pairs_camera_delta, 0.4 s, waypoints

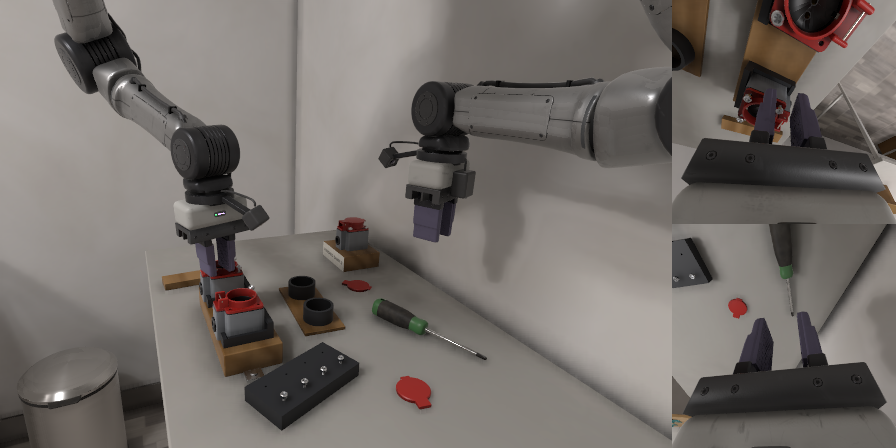R 146 7 627, -4 95 30, 63 -21 75, 30. L -185 61 651, 0 95 32, -75 21 -62, 19. Base. Camera 372, 4 -95 -30

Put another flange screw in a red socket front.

R: position x=+0 y=+0 z=+0 rotation rx=+0.0 ry=-0.2 rz=+0.0 | L: position x=+38 y=+0 z=-52 rotation rx=-0.1 ry=-8.6 rz=-2.1 | base forward=+0 left=+0 turn_left=+0.0
